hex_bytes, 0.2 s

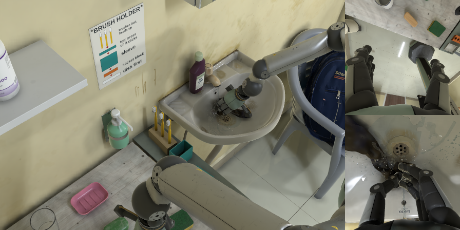R 236 1241 1140, -34 87 34, -71 0 -71, 0, tips 0 -8 145, 23 1 145, 0 9 149, -23 -3 145. L -31 921 383, 0 100 0, 53 0 85, 126, tips 0 76 145, 23 -74 147, 0 -74 147, -23 -74 147. Base. Camera 1259, 1 75 66, 100 -1 0

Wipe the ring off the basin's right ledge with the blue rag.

7F578C6E17C98CE80DFF4800800800800800800800800800800800800800800800800800800000800800800800800800800800800800800800800800800
